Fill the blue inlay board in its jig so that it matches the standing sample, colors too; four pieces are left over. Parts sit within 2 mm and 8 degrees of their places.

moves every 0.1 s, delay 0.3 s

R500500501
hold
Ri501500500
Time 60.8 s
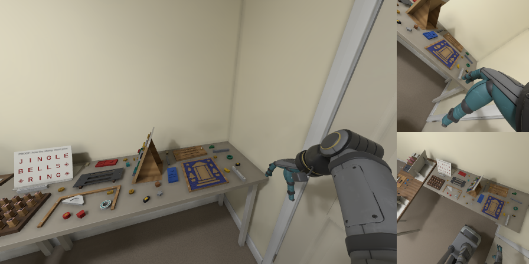C523 R565577332500600500483500599080t513490603i520589604m505590605e534556244

Rm501500500
Ri502500500m502500500
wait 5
R500497501
R500490501e500491500
R500481501e500482501
R501473501e500475501
R501471501e500474501
R501473501e500474501
R500479501e500475498
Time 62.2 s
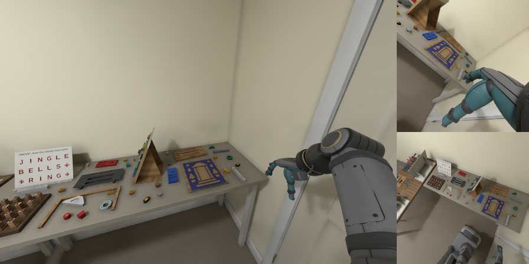C523 R565576332500600500483500599080t513490603i520589604m505590605e534556244

Re500483498
hold
hold
hold
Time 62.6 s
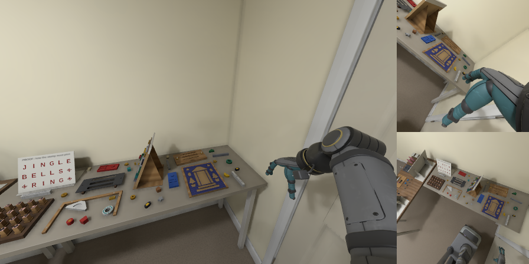C523 R565576332500600500483500599080t513490603i520589604m505590605e534555244

hold
hold
B503502501
B510505502
B520511505
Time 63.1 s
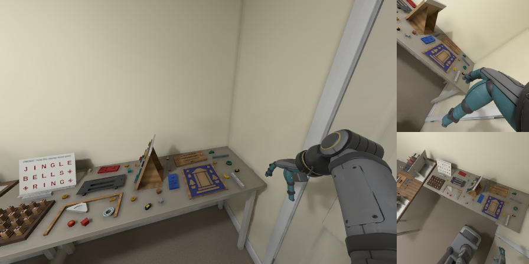C523 R565577332500600500483500599080t513490603i520589604m505590605e534556244

B530517507
B539523510
B547527511
B553530513
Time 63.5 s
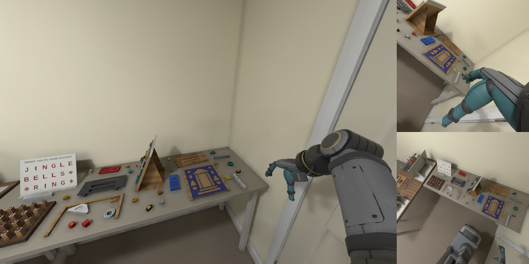C523 R564577332500600500483500599080t513490603i520589604m505590605e532556246

B557533514
B560534515
B561535515
B560534514
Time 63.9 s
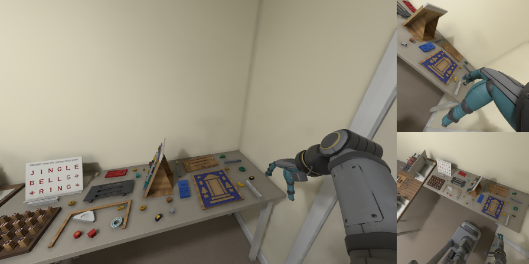C523 R565577332500600500483500599080t513490603i520589604m505590605e531556247

B557533513
B552529513
B545526511
B537521509
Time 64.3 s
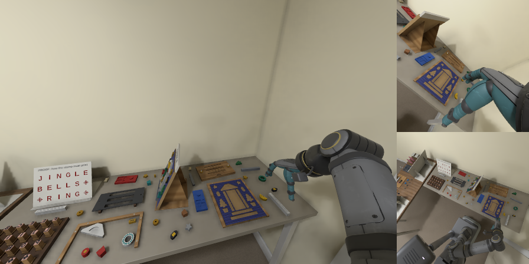C523 R565577332500600500483500599080t513490603i520589604m505590605e532556246

B528516507
B518510505
hold
hold
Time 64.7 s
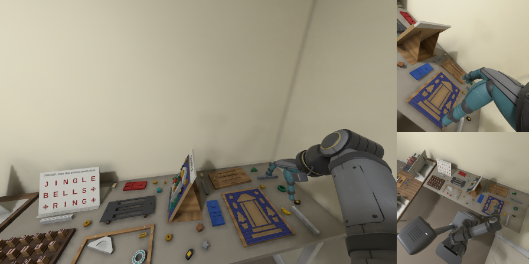C523 R565576332500600500483500599080t513490603i520589604m505590605e533556245

hold
hold
hold
B503503500
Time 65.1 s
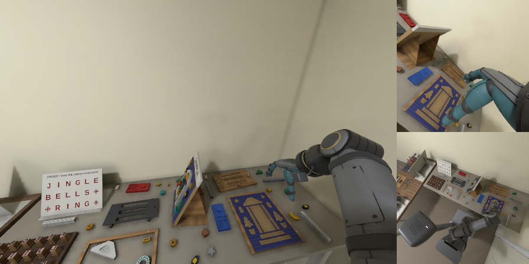C523 R565576332500600500483500599080t513490603i520589604m505590605e534556244

B511513500
B521524500
B528530500
B526528500
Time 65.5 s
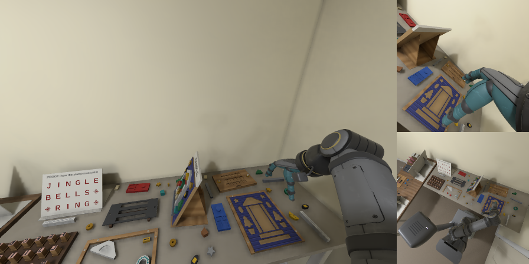C523 R564576332500600500483500599080t513490603i520589604m505590605e533556244

B518520500
hold
hold
hold
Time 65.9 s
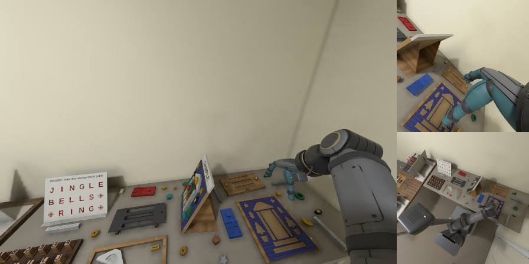C523 R565577332500600500483500599080t513490603i520589604m505590605e534556244

R504506505500501500500 B500500500
R509513511500503500500t500502501i500495501m500497500
R519524519500507500500t500508501i500489501m500492500
R527533526500509500500t500512501i500486501m500488500
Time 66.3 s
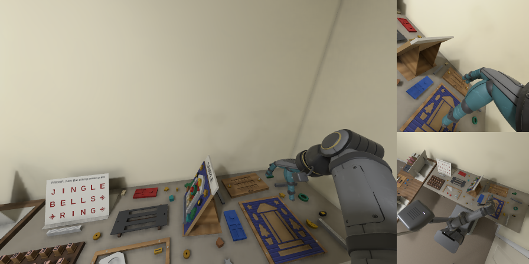C523 R565577332500600500483500599080t513490603i520589604m505590605e534556244

R535543533500512500500t500512501i500488500m500488500
R541549538500514500500i500489500m500488500
R544553541500515500500t500506499i500489500m500488500
R546553543500516499500t500503498i500489500m500488500
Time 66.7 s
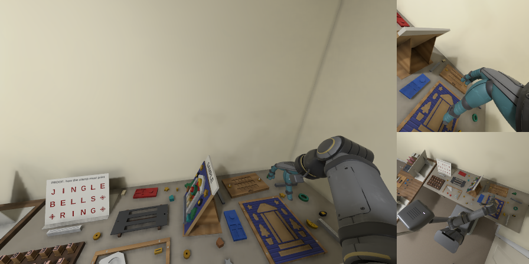C523 R571585338500600500491500600069t513497604i520576606m505580605e535554250

R547552544500516499500t500507499i500495500m500490500
R547551544501516499500t500510500i500496500m500495500
R548550545501517499500t500503500m500499500
R549549545501517499500t500508499i500494499m500495499
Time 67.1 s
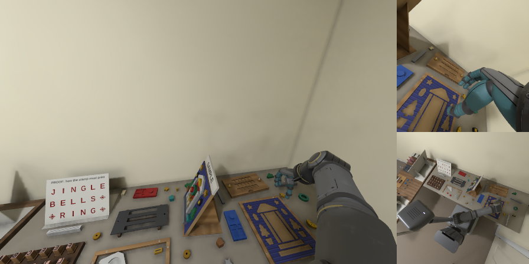C523 R584601350499600499506501600048t513505605i520565606m505568605e538553263

R550547547501517499500t500501500i500499500m500499500
R550545547501517499500t500505500m500499500
R547540545501516499500t500509499i500497499m500496499
R542535540501515499500t501520496i499491498m500491497
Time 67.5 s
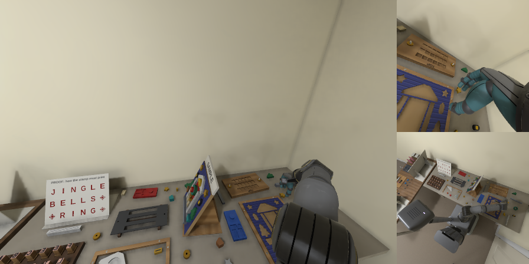C523 R603620367499600499528501596033t513514604i520559605m505561605e546559290

R533531532501512499500t500501500i500502500m500501500
R524527523501509499500t500495501
R513518514
hold
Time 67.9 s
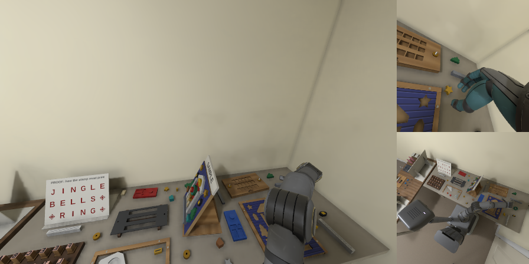C523 R617632381499600499544501590021t513523603i520556604m505557604e552570304

hold
hold
hold
hold
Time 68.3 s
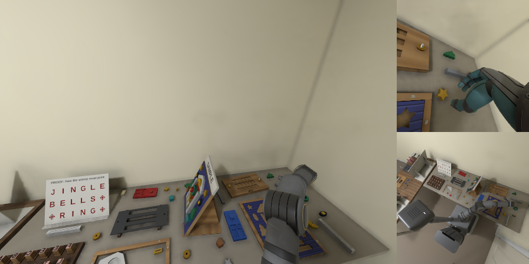C523 R623640387500600500551500586030t513519604i520561605m505561605e556578310

hold
R500499501
R500498501
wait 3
R496503502
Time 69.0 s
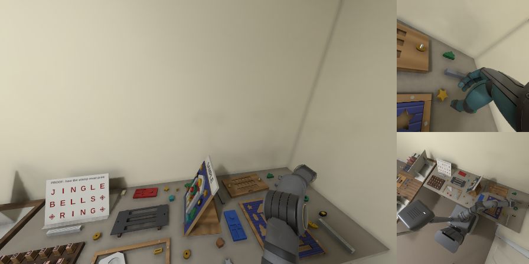C523 R623639387500600500550500586030t513518604i520561605m505561605e556577310

R492507504
R489512505500499500500
R491515504
R494520503
R497523502
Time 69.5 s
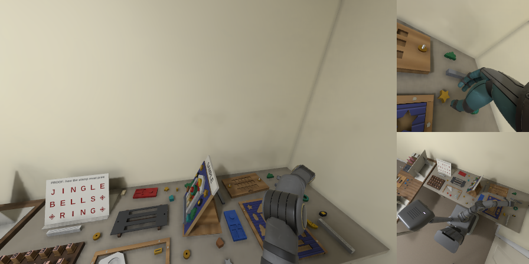C523 R621641388500600500550500586030t513518604i520561605m505561605e555577311

R499521500
R500516500t500504500i500497500m500498500
R500509500t500509500i500492500m500492500
R500505500t500512500i500488500m500489500
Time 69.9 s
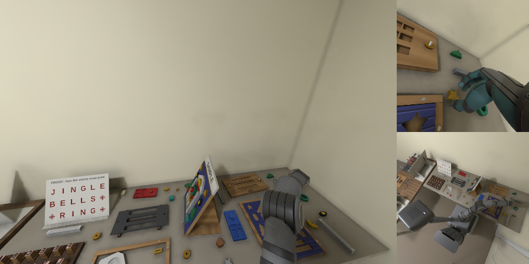C523 R620649389500600500550500587030t513518604i520561605m505561605e556579312

Rt500502500i500497500m500498500
Rt500507498i500497499m500498499
Rt501513495i499495497m500496497
Rt502518493i499492497m500492497
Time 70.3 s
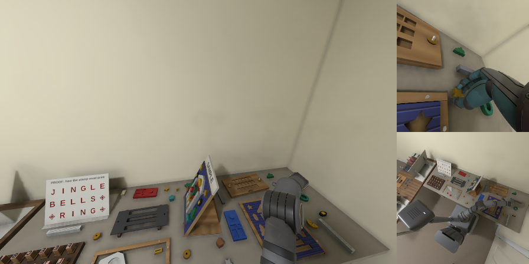C523 R620651389500600500550500587015t513526605i520553606m505553605e556580312

hold
Rt502514495i498492498
hold
hold
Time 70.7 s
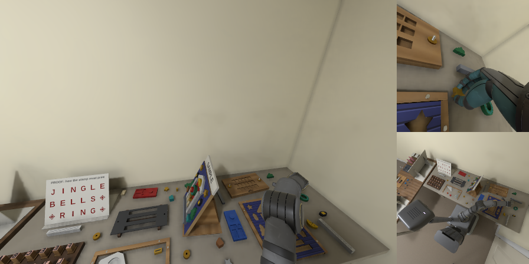C523 R620651389500600500550500587011t513530603i520553605m505553604e556580312

Rt501514495
R500498500
R500486500
R499473500
R496462497501504499500
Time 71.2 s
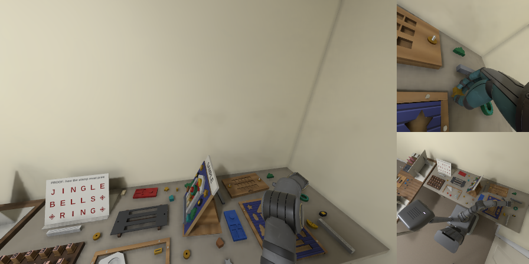C523 R620651389500600500550500587011t513529603i520553605m505553605e556580312

R491462493501509498500
R482469487502518496500
R474480482502525494500
R469490479502529492500
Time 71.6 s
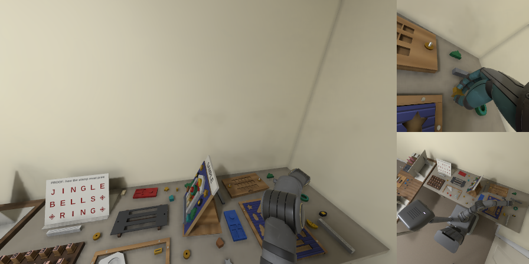C523 R619642388501600501552499586011t513530603i520553605m505553605e552575310

R469495478501530491500
R474498481501526492500
R481499486500520494500
R488506491500513496500
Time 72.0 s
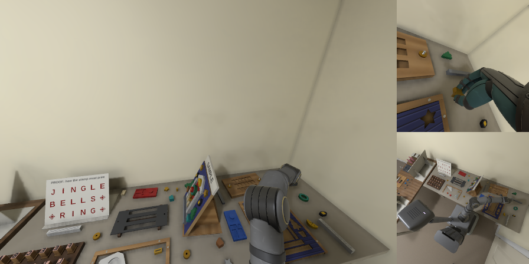C523 R611636382508600502574493567011t513530603i520553605m505553605e533570308

R493513495499508497500
R496521498
R498523499
R500520500
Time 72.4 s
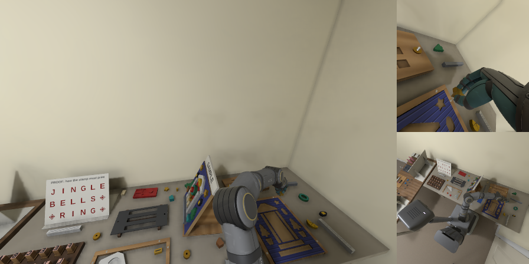C523 R605636377515599500586487549011t513530603i520553605m505553605e521573310

R501514500
hold
R500503500
hold
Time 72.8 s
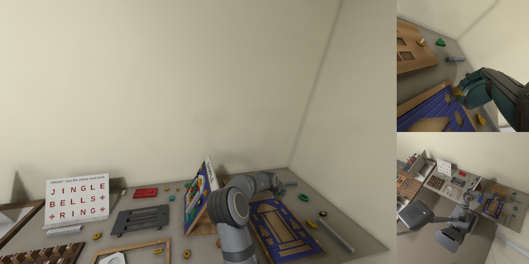C523 R604643377516599499587486547011t513530603i520553605m505553605e520576312

hold
hold
R499504500501499498500
R499509499501499496500
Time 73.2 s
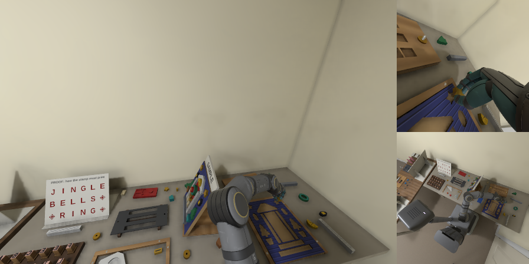C523 R604645376516599499587486547011t513530603i520553605m505553605e520577313

R499510499501499495500
R500508499
R499504501
R498502501500500501500
R499502500501500505500
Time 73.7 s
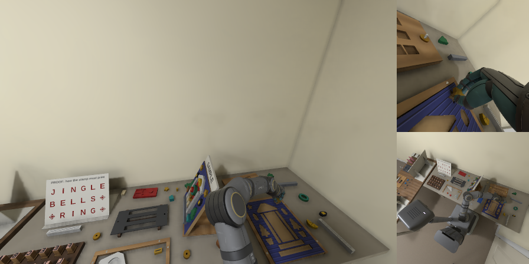C523 R604647376520598500586482548011t513530603i520553605m505553605e518578313

R501502500501500509500
R503502499501500511500
R504501500501500510500t501513495m500492496
R503500500501500507500
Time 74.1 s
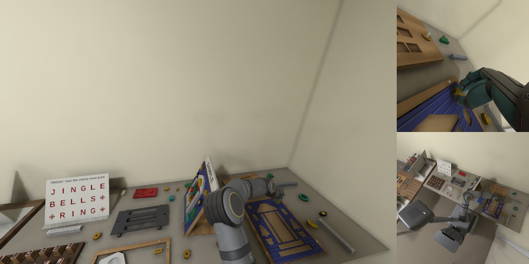C523 R603648376518598501586484548011t513530603i520553605m505553605e520577313

R502500500
hold
hold
hold
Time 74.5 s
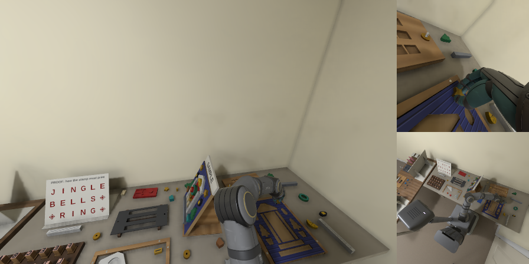C523 R604649376507600502588493548011t513529603i520553605m505553604e525574312

hold
hold
R501500500
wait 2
Rt500507498i500496499m500496499
Rt500501500i500501500m500500501
Rt500499500m500501500
Rt500499500i499502500m500502500
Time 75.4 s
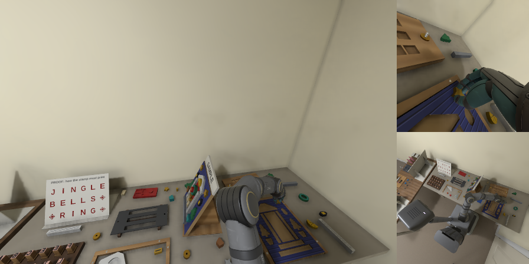C523 R604649376507600502588493548011t513529603i520553605m505553604e526574312

Rt500498500i500502500m500503499
Rt500497500i500503500m500503500
Rt500492500i500505500m500506500
Rt500491501i500505500
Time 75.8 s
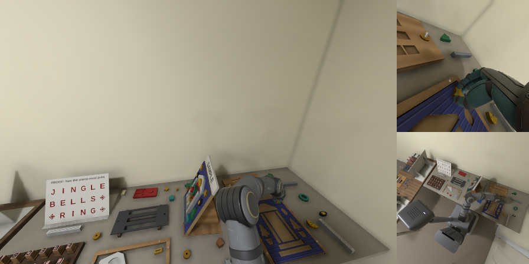C523 R604649376507600502588493548015t513527604i520555605m505555605e526574312

Rt500490501i500503500m500503501
Rt500491501
Rt499492501
hold
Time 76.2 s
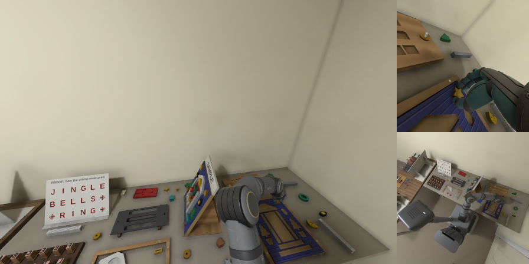C523 R604649376507600502588493548025t513522604i520560605m505560605e526574312

R499494500
R499481500
R499468499500498500500t500492500i500506500m500506500
R497461496500494500500t500491500i500512500m500512500
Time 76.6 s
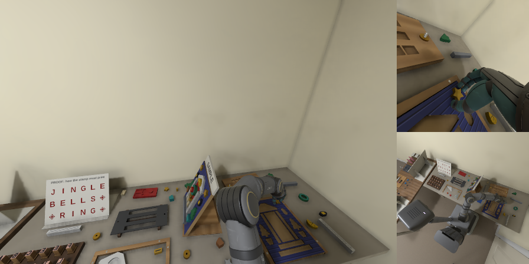C523 R604649376507600502588493548031t513517604i520561605m505561606e526574312

R493458492500487500500t500488500i500516500m500516500e504474470
R488455486500479500500t500490500i500513500m500513500
R483451482500471501500
R480448477500466501500
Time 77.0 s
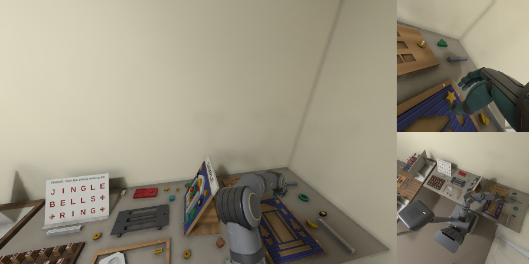C523 R604638376507600503586493551048t512508605i520568605m505568606e526568305

R477445475499462501500
R475443474499460500500
R475445474499459500500
R474452474499459501500
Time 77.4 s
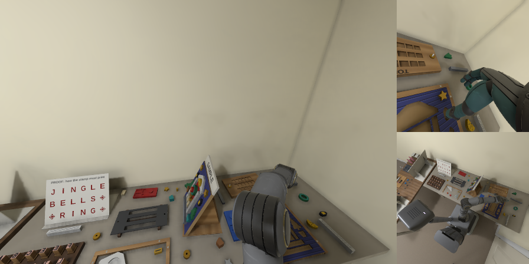C523 R599624370505600505568493573066t512500605i520578605m505578606e531558290

R473466475499459501500
R471481475499459501500e516502472
R470492475499459501500e516503477
R468498475499459501500e516504480
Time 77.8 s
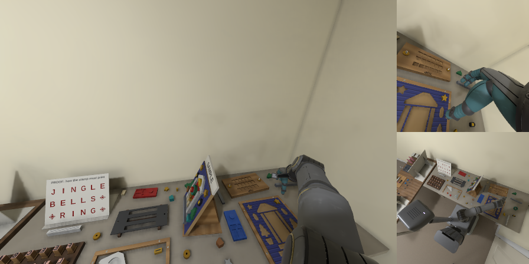C523 R589604360503600506520494598066t512500605i520579605m505579606e542553266

R466500475499459501500
R464500475499459500500
R461500476499459500500
R459500476499459500500
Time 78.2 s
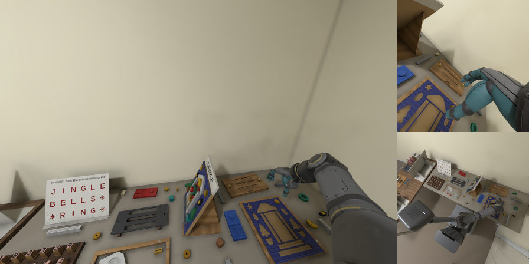C523 R578600351500600506472494596066t512500605i520579605m505579606e547554258

R455500476498460500500
R452500476498460500500
R446500476498459500500
R441500476499459500500
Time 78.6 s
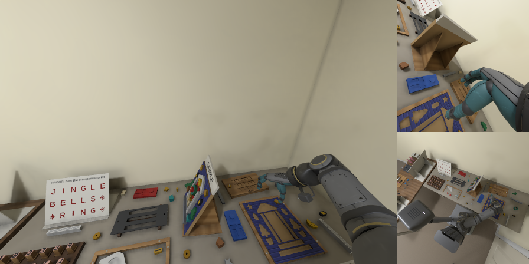C523 R565600343498600505430495571066t512500605i520579605m505579606e552556254

R435500476499459500500
R428500476499460500500
R423500477499462500500
R419500479499465499500
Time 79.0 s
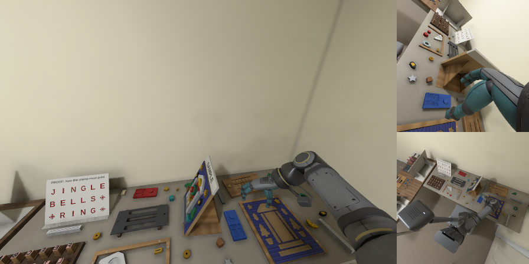C523 R549600335497600503407496536066t512500605i520579605m505579606e555557252

R417500482499468499500
R416500484499471499500
R416503486499474500500
R416508487499477500500
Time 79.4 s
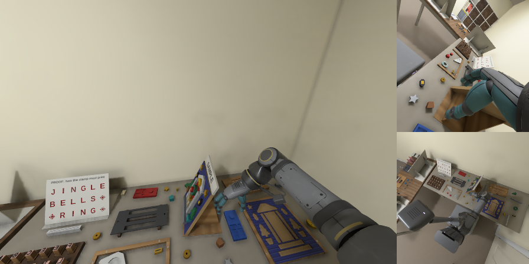C523 R520600326498600501401498487066t512500605i520579605m505579606e556557256

R415519489500480500500
R414532490500482500500
R414544491500484500500
R415550492500485500500
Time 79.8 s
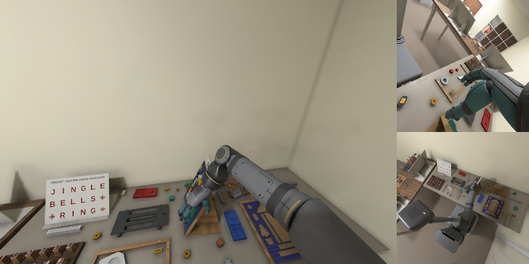C523 R495601322498600500408499460066t512500605i520579605m505579606e548554263

R415552493500487500500
R415552494500488500500e424523521
R419550495500489500500e428530519
R426546495501490500500e436535517
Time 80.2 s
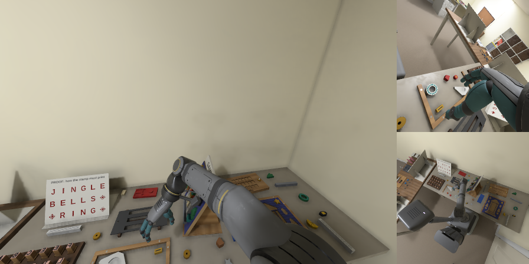C523 R466613318500600500419499442066t512500605i520579605m505579606e528554272

R439541496501492501500e450534515
R455535497500495501500
R472525498500497501500
R486514500
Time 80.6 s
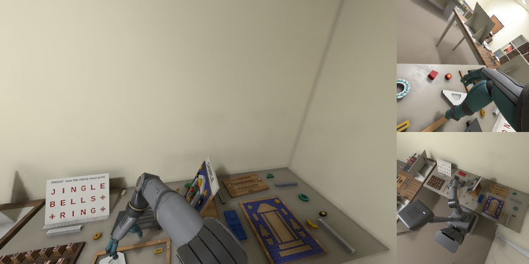C523 R435632316501600500429501430066t512500605i520579605m505579606e499566281

R495506500
hold
hold
hold
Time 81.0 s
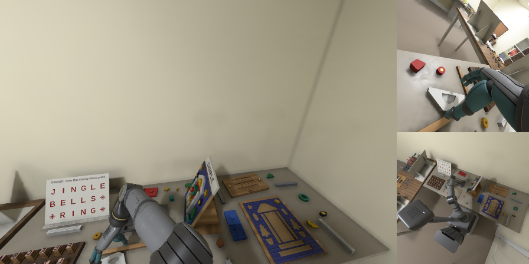C523 R426640315501600500432501427066t512500605i520579605m505579606e493571283

R500508502
R500517503
R500523503
R500523501
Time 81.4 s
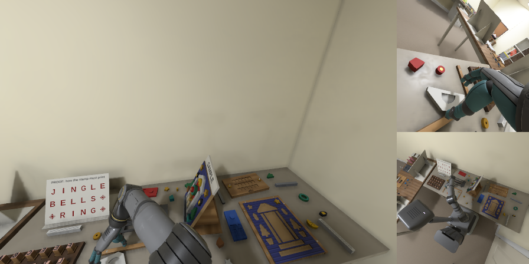C523 R425641316500600500432500427066t512500605i520579605m505579606e493571283

R501520500
R501515500
R501508501
hold
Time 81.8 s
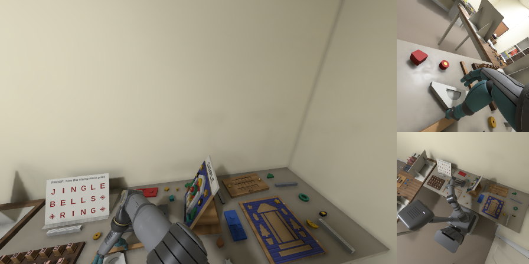C523 R425649316500600500432500427066t512500605i520579605m505579606e491574284

Rt501501500
Rt501505500i500495500m500495500
R501504501t501511500i500490500m500490500
Rt500503500i500499500m500499499
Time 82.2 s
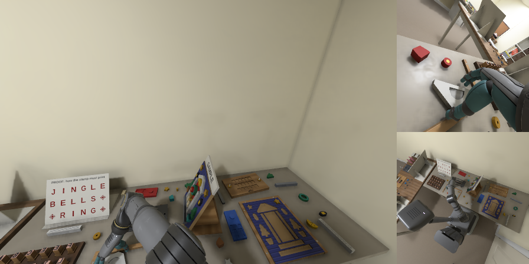C523 R425650316500600501432501427067t512499605i520579605m505579606e490574285

Rt501510500i500498500m500498499
Rt501516500i499496500m500496499
Rt501518500i499493500
Rm500495500
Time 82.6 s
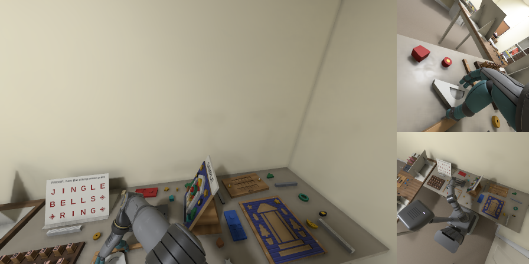C523 R425650316501600501432501427062t512500604i520574605m505574605e490574285

Rt501513499i500494499m500493499
R501499501499500501500t500509499i500494499m500492499
Rt500505500i500495500m500494500
Rt500503500i500498500m500495500
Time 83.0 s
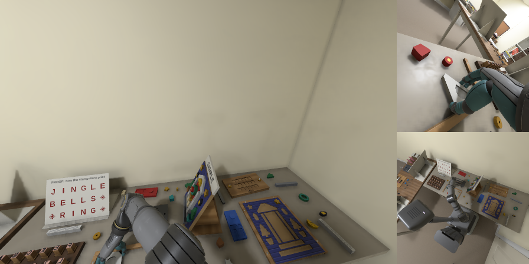C523 R425651316500600501432501427042t513514604i519567605m506569605e490574285

Rt500502500i500499500m499496500
Rt500502500m499497500
Rt501501500i501500500
Rt501501500m500498500
